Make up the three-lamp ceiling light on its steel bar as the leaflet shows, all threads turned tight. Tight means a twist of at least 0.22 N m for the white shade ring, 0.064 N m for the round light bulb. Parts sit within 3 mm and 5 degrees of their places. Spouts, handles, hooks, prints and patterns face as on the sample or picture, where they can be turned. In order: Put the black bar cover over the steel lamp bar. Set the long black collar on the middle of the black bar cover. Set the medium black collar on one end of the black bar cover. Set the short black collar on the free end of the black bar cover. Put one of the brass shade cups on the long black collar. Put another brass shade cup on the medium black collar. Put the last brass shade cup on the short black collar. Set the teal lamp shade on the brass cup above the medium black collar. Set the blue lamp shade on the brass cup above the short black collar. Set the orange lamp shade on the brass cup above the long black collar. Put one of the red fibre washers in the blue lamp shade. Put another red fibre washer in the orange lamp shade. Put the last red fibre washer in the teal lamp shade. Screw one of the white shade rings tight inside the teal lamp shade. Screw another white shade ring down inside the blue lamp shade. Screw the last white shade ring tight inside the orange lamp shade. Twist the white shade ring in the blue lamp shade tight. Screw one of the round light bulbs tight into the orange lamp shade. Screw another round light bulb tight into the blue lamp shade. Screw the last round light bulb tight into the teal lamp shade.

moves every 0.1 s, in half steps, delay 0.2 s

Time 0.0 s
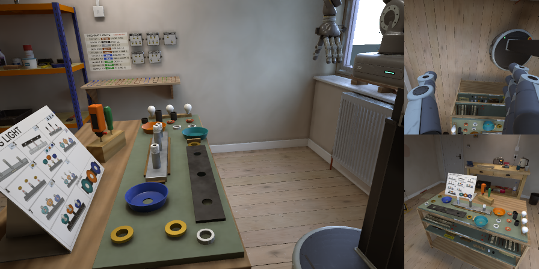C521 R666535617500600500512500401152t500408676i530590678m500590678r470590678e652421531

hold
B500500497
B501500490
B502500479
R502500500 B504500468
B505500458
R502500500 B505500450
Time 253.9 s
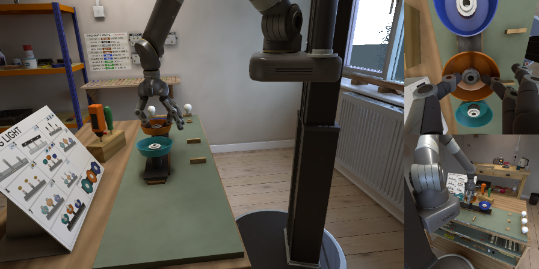C521 R456580497500600500600500508044t500465676i530595676m500532678r470595676e513437464

R500498500498384500500
R500498502500386500500
R500500500500386500500i500502499r500502499
R498500500500386500500i500510495r500510495
R498500500500386500500i500514493r500514492
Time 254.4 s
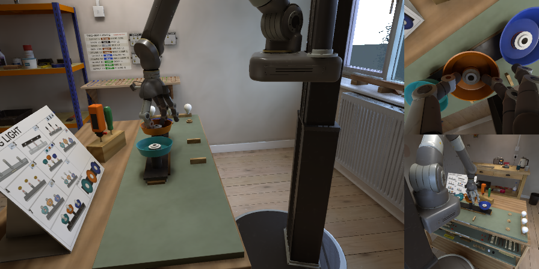C521 R456580497500600500538500593046t500464676i530595676m500533678r470595676e510430479

R500498500498386500500i500515491r500516491
R500500500500386498500i500512492r500513492
R500500500500386498500i500512492m500501500r500512492
R500500498500386500500i500510493r500510492
R500500500500386500500i500507495
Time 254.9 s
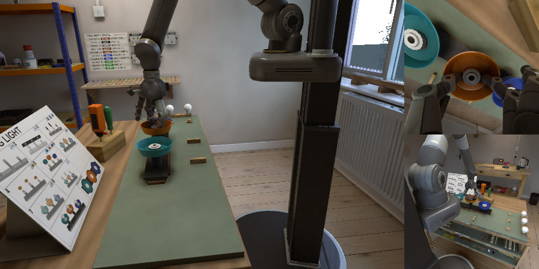C521 R456580497500600500434500575046t500464676i530612667m500533678r470613667e507426492

R500500500500386498500i500503497r500504496
R500500500500388498500
R502500500498390500500r500502499
R502502500498402500500
R500502500500422500500
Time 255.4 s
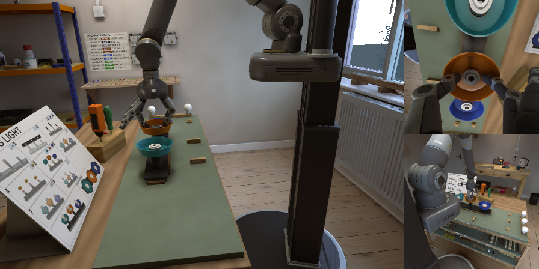C521 R455580497500600501404500473047t500464676i530622659m500534678r470622659e505426505

R500502500500456500500
hold
hold
hold
Rt500505500i500501499m500496500r500501499
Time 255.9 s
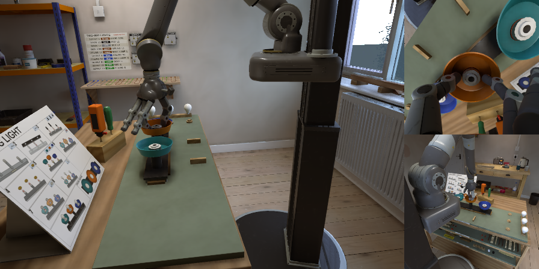C521 R456580497500600500435500424047t500464676i530623658m500534678r470624658e505426512

R500502500500506500500t500506500m500495500
R500502500500512500500t500506500i500501499m500495500
R498500500500520500500t500506500m500495500
R498500500500550500500t500504499m500495499
R500500500500580500500t500511496i500495504m500483494r500495504
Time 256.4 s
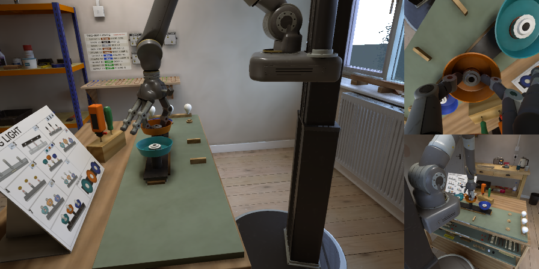C521 R456580497500600500432500427039t500468676i530624657m500530678r470625657e504426512

R500500500500592500500t500518493i500493506m500473489r500493506
R500500500500594500500t500519493i500492506m500472489r500493506
R500498500500594500500t500520493i500492506m500471489r500492506
R500498500500592500500t500520493i500492506m500470489r500492506
R500498502500592500500i500492505r500492506
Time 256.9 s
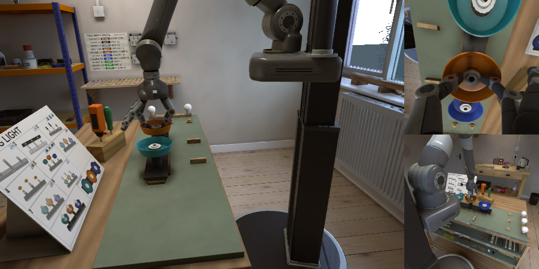C521 R456581497500600500400500490034t500470676i530618662m500528677r470619662e505426504

R500498502500594500500i500492505r500492505
R500498502500594500500i500492505r500492505
R502498502500592500500i500492505r500493504
R502498502500592500500i500492504r500493504
R502498502500592500500i500491504r500494503
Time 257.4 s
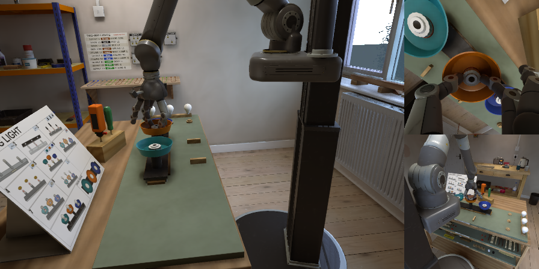C521 R456581497500600500431500572034t500470676i530606670m500528678r470606671e507427494

R502498502500582500500
R502498502500570500500i500496502m500471489r500496502
R502498502500566500500
R502498502500566500500
R502498502500566500500
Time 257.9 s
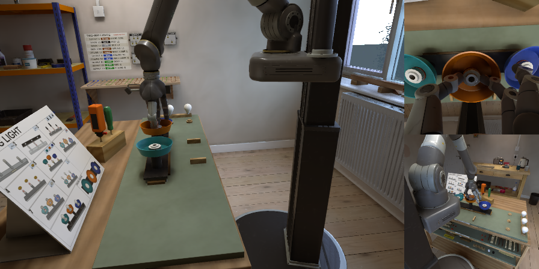C521 R456581497500600500506500600034t500470676i530595676m500527678r470599675e508429483

R504498501500566500500
R504498501500566500500
R504498501500568498500
R504498501500568498500
R504498501500566500500
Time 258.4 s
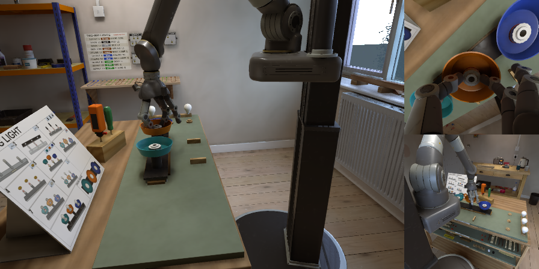C521 R456581497500600500565500576034t500470676i530594676m500527678r470597676e510432474

R504498501500566500500
R504498501500564500500
R502498502500550500500
R504498501500532500500
R500500500500490500500
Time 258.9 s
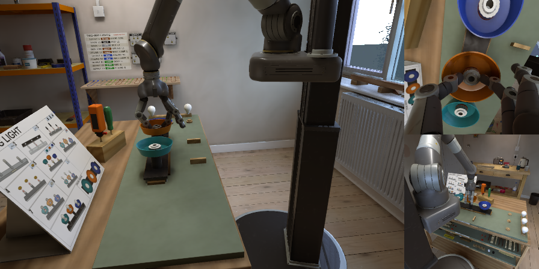C521 R456581497500600500597500523035t500470676i530594676m500528678r470597676e512436466

R500500502
hold
R502500502500502500500
hold
R500498502500502500500t500514496m500480494r500499500
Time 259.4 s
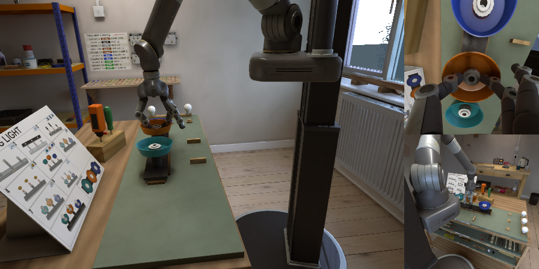C521 R456581497500600500598500521035t500470676i530594676m500528678r470597676e512436465

R500500502500504500500t500503499m500495499r500499500
R502500502500504500500t500499500m500501500r500501500
R502498502500506500500t500498500m500502500r500501500
R500498500t500497500m500503500
R502494500t500495500i500504498m500506500r500503498
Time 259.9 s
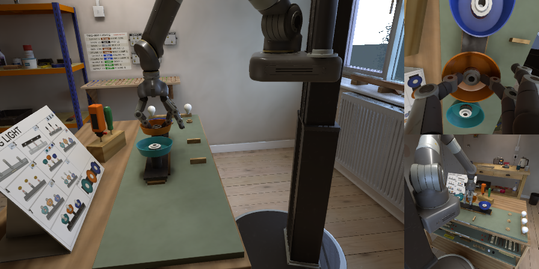C521 R456580497500600500598500518037t500468676i530594676m500529678r470596676e512436465

R502486500t500494500i500515492m500508500r500515491
R500476500i500517491m500508500r500517490
R499464506500496500500i500520487m500503500r500516490
R499448520500482500500t500499500i500516489r500514490
R496444543500462500500i500511491m500499500r500510492
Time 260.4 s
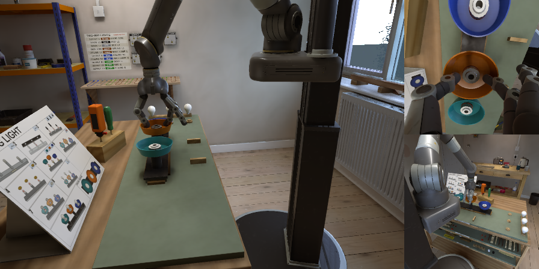C521 R456577497500600500599500516051t500462676i530607670m500537678r470609669e514435465

R493474574500436500500i500506495r500507494
R490508595500418500500i500503497
R489522603500412500500
R490526598500412500500r500501499
R493538592500416500500
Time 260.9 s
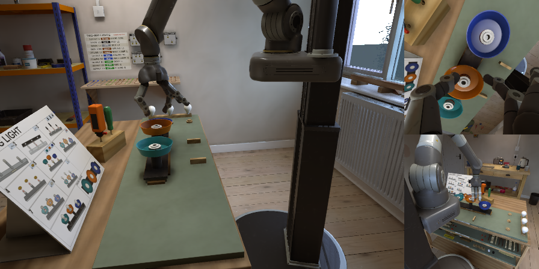C521 R454569512500600500581500559053t500461676i530623658m500537678r470624658e512427479

R493550578500430500500
R495554545500458500500r500502498
R498548516500484500500
R500524502
R502506500
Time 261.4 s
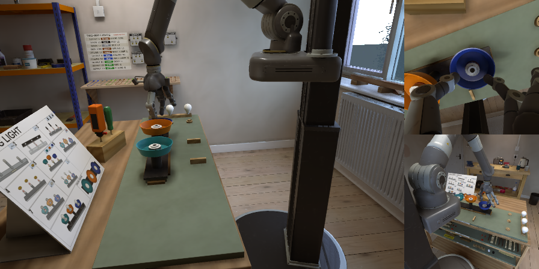C521 R452581534501600499525500597052t500461676i530624657m500537678r470623659e500432502

R502500502500500502500
hold
hold
R500510498t500501500m500498500r500502498
R500520500t500505499i500498502m500492498r500501499
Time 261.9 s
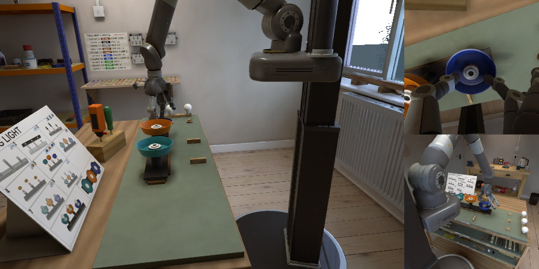C521 R452584535500600500523500597052t500461676i530624657m500537678r470623659e499434504

R500522500t500502500i500501500m500497500r500502498
R500520500t500505499i500499501m500493499r500501499
R500516500t500500501i500501499m500502501r500504497
R500510500
R500504500t500499500r500503497
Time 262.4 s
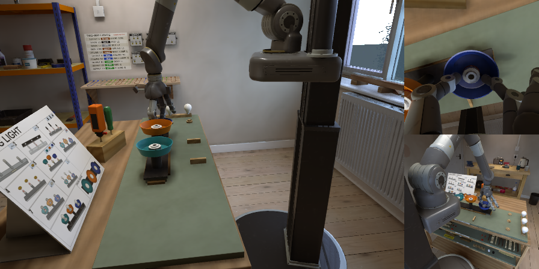C521 R452589534500600500523500597044t500464675i530624657m500532678r470622660e497436505

R500502502r500501499
Rm500503500
hold
Rt500504500m500497500
R500502502m500496500
R500504502500502500500t500504500
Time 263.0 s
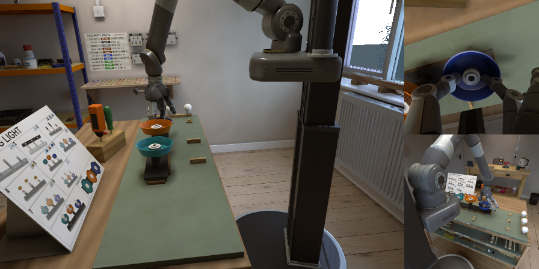C521 R452590534500600500523500597044t500464676i530625657m500532678r470625657e496437505

Rt500504500m500496500
R500502500500502500500t500503499i500499501m500496499r500499501
R500502500500506500500t500509498i500494505m500486496r500494505
R500500500500510500500t500516495i500493506m500477492r500493506
R500500500500516500500t500517495i500492506m500476491r500492506
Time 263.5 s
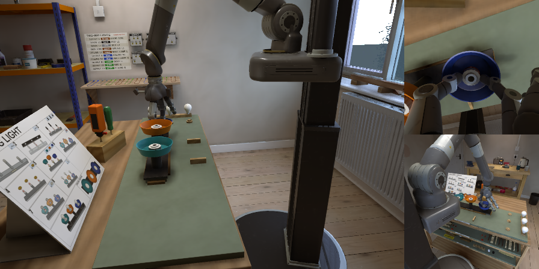C521 R452591534500600500524500597038t500467676i530625657m500528678r470625657e496438504

R500500500500522500500t500518495i500492506m500475491r500492506
R500500500500526500500i500492506r500492506
R500500500500528500500i500492505r500492505
R500500500500530500500i500492505r500492505
R500500500500530500500i500492505r500492505
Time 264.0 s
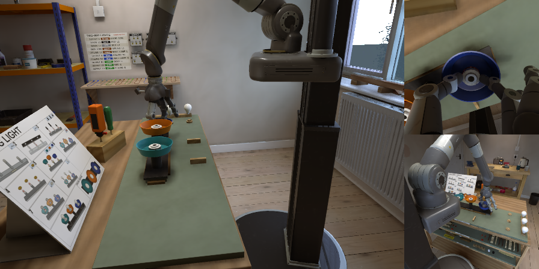C521 R452591534500600500540500592035t500469675i530613666m500527677r470613666e495439502

R500500502500530500500i500492505r500492505
R500500502500528500500i500492504r500492505
R497500505500522500500i500492504r500493503
R497500505500514500500
R497500505500510502500
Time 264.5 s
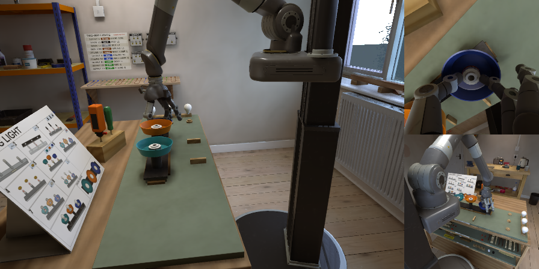C521 R453591534500600500563500578035t500469675i530601673m500527677r470601674e495440498

R497500507500510502500i500498501r500498501
R495500507502510500500
R495500507502508500500
hold
R497500507
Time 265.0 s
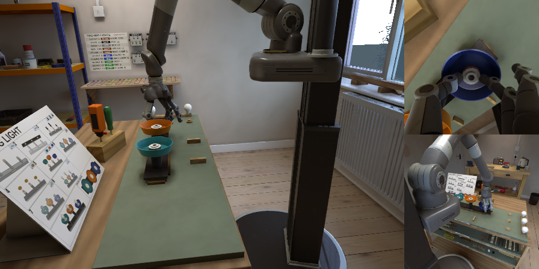C521 R453591534500600500570500572034t500469675i530595676m500527677r470595676e495440497

hold
hold
R500500500500500500500
hold
hold
R498500502
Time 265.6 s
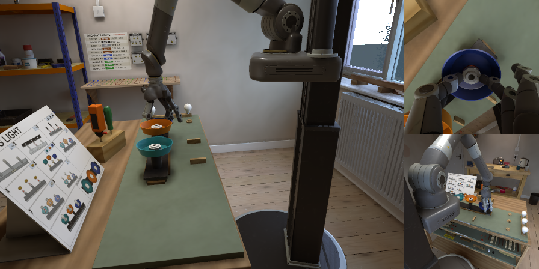C521 R453591533500600500570500571034t500469675i530595676m500527677r470595676e495440497

R500500500500500500500
hold
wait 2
R497500505500506500500t500512496m500482494
R495500507500510500500t500503499m500495499
R495500507500510500500t500499500m500501500
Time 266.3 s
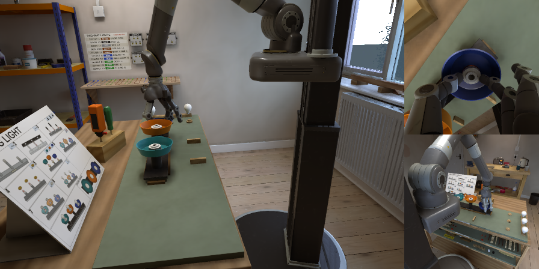C521 R453591533500600500570500572034t500469675i530595676m500527677r470595676e495440497

R497498507500508502500t500498500m500502500
R499494504t500497500m500503500
R500488502t500496500i500502499m500505500r500502499
R500478500t500491500i500515492m500510500r500515492
R499470504500498500500t500493500i500517491m500508500r500517491
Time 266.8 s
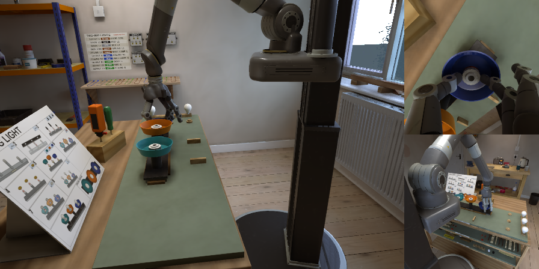C521 R452590534500600500574500567040t500466676i530595676m500529678r470595676e495440497

R494460527500484498500t500496500i500516490r500516490
R486456555500466498500i500515489r500516489
R476474586500448500500i500512490r500513490
R472496607500434500500i500509493r500509493
R469506616500430500500t500499500r500503497
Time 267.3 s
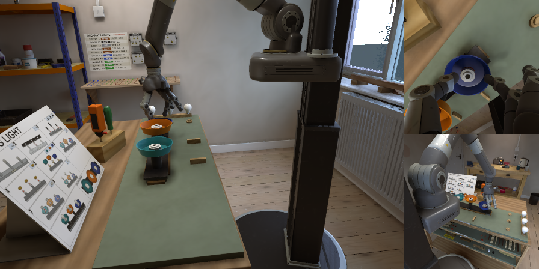C521 R451581540500600500565500576056t500459676i530615665m500539678r470615665e498435500

R469506616500430500500i500502498r500503497
R469504616500430500500
R469504616500430502500i500501499r500504496
R469506616500430502500i500505496
R469506616500430502500i500505496
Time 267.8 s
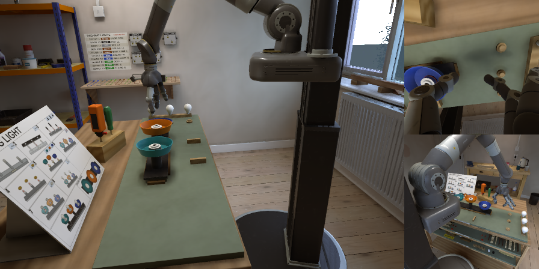C521 R442581571501600500504500600057t500459676i530622660m500539678r470621660e494442526

R469504616500428502500i500502498
R468504614500430500500
R470506610500432500500
R471506603500436502500i500502498
R476504586500448502500
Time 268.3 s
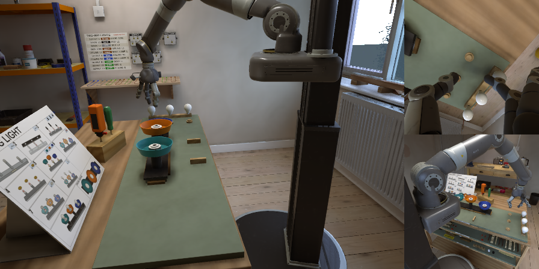C521 R433582604501600500440501580057t500459676i530623658m500539678r470622660e495456552

R483502565500460502500
R489500534502478502500
hold
hold
R500500498500500502500
